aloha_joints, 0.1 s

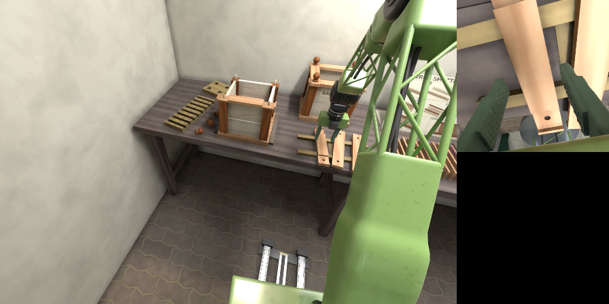R joints 8 41 107 0 32 -6, 821 -112 63, 0 0 -100, -4 -100 0, 61. Torso joints 560. Base. Camera 19 208 723, 69 12 -71, 17 -99 0
[0.147, 0.716, 1.871, 0.008, 0.555, -0.112, 0.59, 0.560, 0.000, 0.000, 0.000]

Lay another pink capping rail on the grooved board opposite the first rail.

[0.146, 0.742, 1.878, 0.009, 0.522, -0.112, 0.59, 0.560, 0.000, 0.000, 0.000]
